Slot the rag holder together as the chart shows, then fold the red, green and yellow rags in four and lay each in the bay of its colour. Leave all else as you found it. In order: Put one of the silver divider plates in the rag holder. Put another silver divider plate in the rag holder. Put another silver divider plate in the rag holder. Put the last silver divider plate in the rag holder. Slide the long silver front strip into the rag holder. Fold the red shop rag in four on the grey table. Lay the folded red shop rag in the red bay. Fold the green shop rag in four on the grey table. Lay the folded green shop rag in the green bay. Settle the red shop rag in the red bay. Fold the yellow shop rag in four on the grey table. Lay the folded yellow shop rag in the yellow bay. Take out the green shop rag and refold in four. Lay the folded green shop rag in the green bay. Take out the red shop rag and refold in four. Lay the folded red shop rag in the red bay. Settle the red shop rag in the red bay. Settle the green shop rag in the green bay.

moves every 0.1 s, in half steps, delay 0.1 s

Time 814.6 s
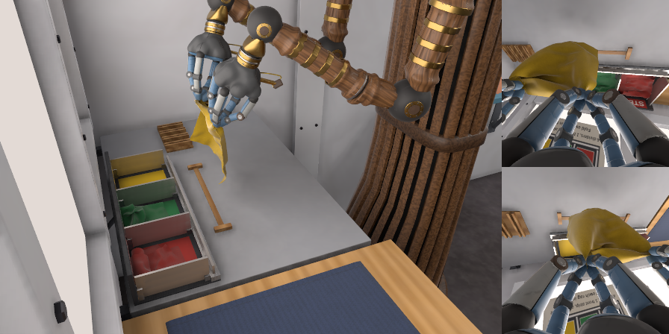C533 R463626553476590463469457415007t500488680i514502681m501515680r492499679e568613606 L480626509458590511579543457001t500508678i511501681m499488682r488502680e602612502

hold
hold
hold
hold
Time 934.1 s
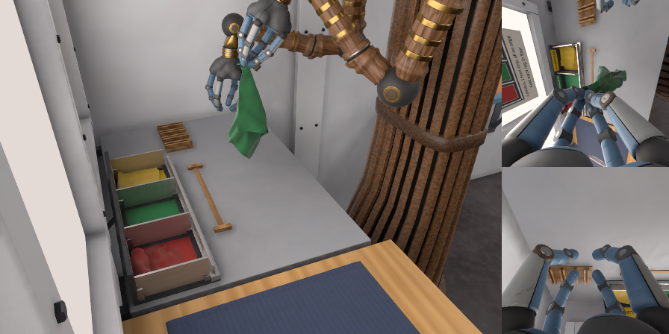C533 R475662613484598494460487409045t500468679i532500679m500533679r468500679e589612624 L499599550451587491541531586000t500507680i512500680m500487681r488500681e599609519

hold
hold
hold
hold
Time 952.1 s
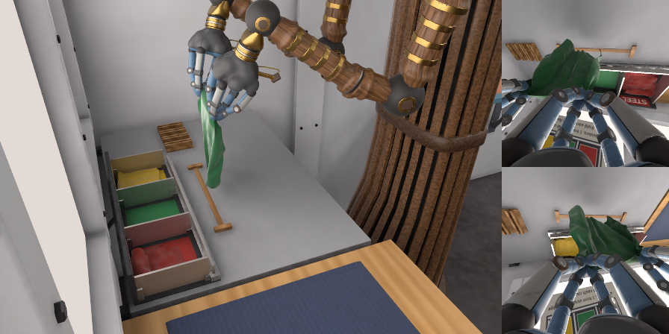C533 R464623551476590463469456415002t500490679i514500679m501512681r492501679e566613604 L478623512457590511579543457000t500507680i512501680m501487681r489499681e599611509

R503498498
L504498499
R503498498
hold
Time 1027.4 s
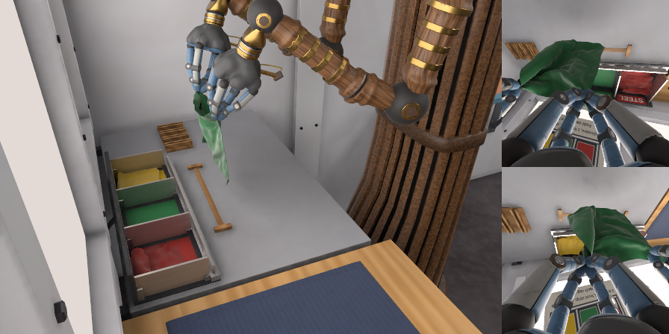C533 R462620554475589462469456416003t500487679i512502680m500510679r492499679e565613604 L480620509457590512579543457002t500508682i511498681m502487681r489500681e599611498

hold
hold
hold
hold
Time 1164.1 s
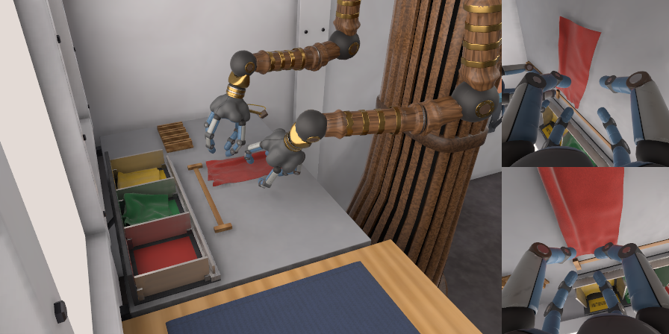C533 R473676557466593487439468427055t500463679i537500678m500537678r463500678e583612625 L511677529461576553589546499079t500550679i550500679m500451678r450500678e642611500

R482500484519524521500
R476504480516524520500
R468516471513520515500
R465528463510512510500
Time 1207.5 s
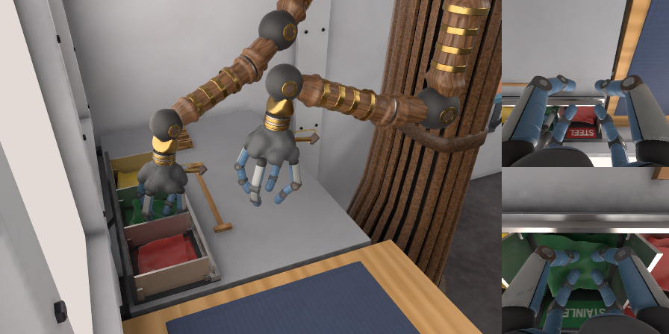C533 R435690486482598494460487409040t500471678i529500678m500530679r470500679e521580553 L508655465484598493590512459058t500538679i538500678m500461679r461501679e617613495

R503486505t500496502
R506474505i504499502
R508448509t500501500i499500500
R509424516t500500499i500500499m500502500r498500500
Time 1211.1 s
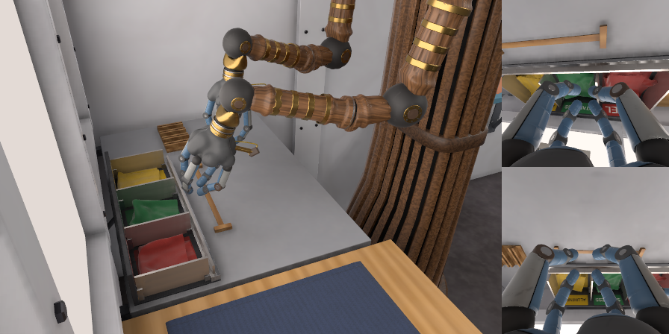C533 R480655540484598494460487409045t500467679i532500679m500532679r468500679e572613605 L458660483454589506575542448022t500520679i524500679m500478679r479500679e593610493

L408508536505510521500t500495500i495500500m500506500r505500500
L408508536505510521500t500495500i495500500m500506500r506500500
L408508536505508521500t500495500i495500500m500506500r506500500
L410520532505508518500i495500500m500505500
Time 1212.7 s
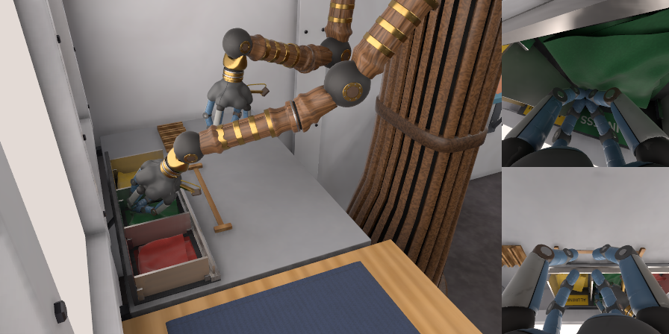C533 R480655540484598494460487409045t500467679i533500679m500532679r468500679e572613605 L417688495437576516558559444004t500511679i513500680m500487679r487500679e558595491

hold
hold
L506486501t500501500
L509468499t500504500i501500499m500498500r499500500
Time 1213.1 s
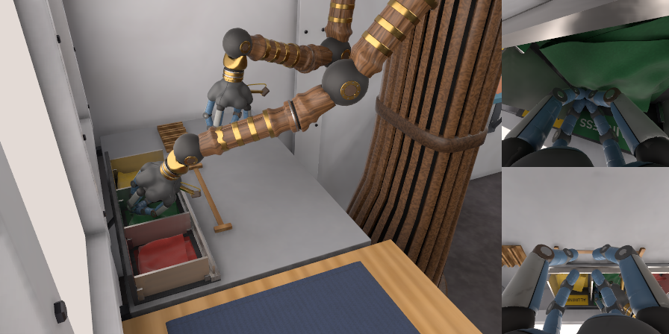C533 R480655540484598494460487409045t500467679i533500679m500532679r468500679e572613605 L418688495437576516558559444005t500512679i513500680m500487679r487500679e559595491

L517442496t500506500i504500499m500496500r496500500
L525420495
L543414495m500497500
L559416494499500498500i502500500m500498500r498500500
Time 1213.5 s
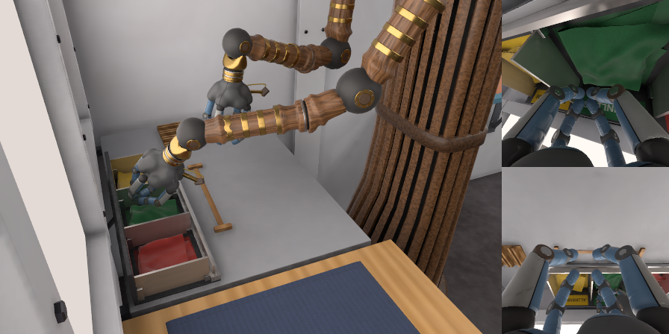C533 R480655540484598494460487409045t500467679i532500679m500532679r468500679e572613605 L423673494437576516558559444014t500517679i516500679m500484679r484500679e571602491

L576434484497496492500t500506500i507500500m500493500r493500500
L590456472497494488500t500511500i512500500m500488500r488500500
L598474467496492483500t500516500i517500501m500483500r483500500
L601482463496490481500i513500501
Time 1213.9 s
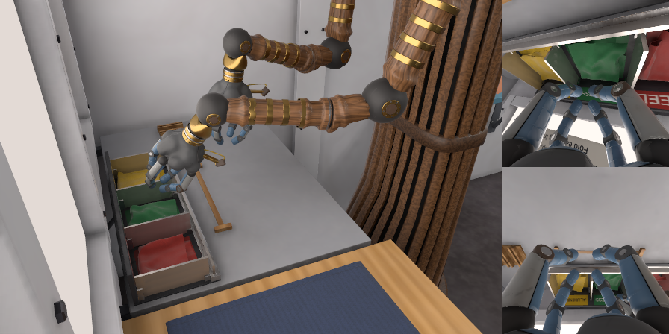C533 R480655540484598494460487409045t500467679i532500679m500532679r468500679e572613605 L442662489443582511565552445035t500528679i527500678m500473679r473500679e586608492

L602486462495490479500
L602488462495490479500
L601488463495492479500
L602488462496492476500
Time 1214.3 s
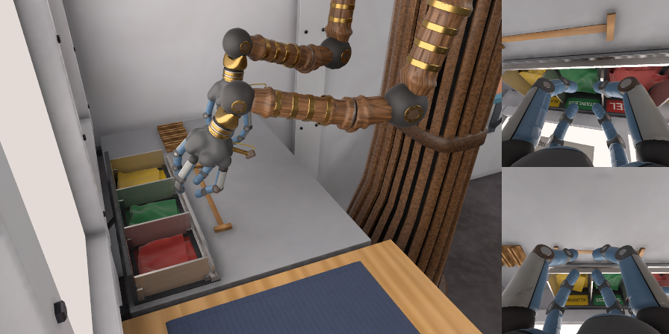C533 R480655540484598494460487409045t500467679i533500679m500532679r468500679e572613605 L465659481455589504576541449050t500535679i534500679m500465679r465500679e599611493

L601486460496490476500
L601486460494490477500
L602488462494490477500
L602488462495490479500
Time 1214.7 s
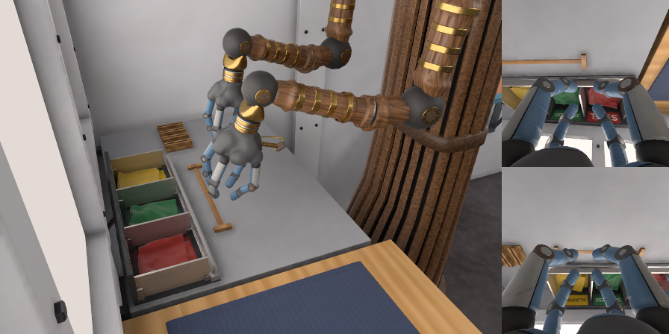C533 R480655540484598494460487409045t500467679i533500679m500532679r468500679e572613605 L488656472470595498585526454050t500535679i534500679m500465679r465500679e609613494

L594490465495490479500
L583490470496492481500
L559492477497494485500
L537496487498496489500
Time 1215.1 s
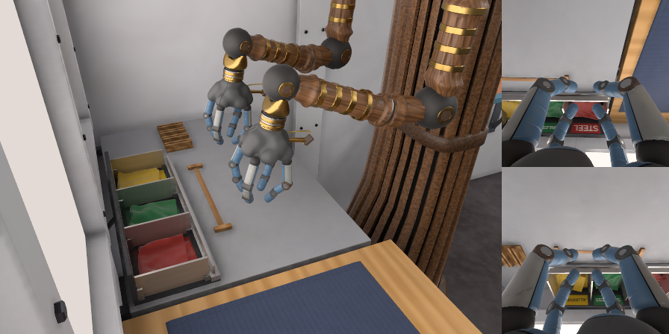C533 R480655540484598494460487409045t500467679i533500679m500532679r468500679e572613605 L506654465481598495590515458050t500535679i534500679m500465679r465500679e616613495

L518498495
L506500498
hold
hold
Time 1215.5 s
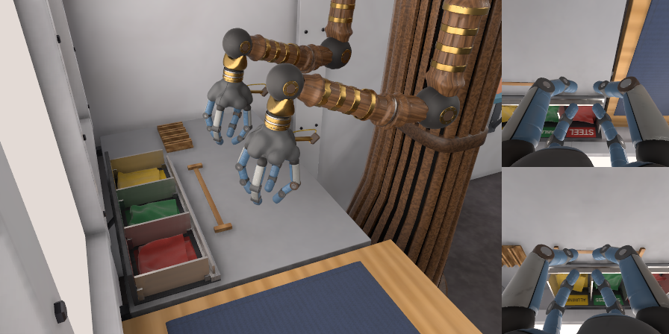C533 R480655540484598494460487409045t500467679i532500679m500532679r468500679e572613605 L508654465484598494590512459050t500535679i534500679m500465679r465500679e616613495

hold
hold
hold
hold
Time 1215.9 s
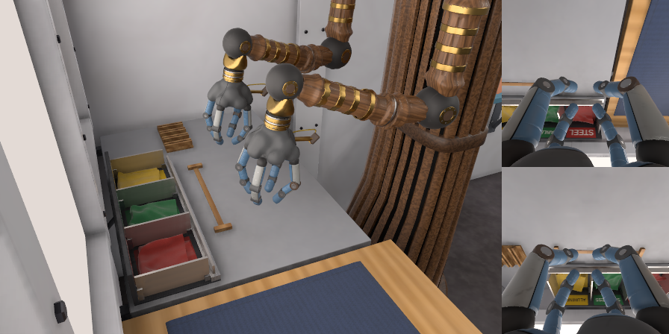C533 R480655540484598494460487409045t500467679i532500679m500532679r468500679e572613605 L508654465484598494590512459050t500535679i534500679m500465679r465500679e616613495

hold
hold
hold
hold
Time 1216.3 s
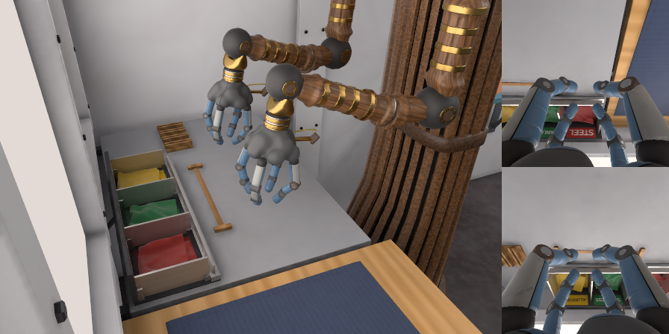C533 R480655540484598494460487409045t500467679i532500679m500532679r468500679e572613605 L508655465484599494590512459050t500535679i534500679m500465679r465500679e616613495

done
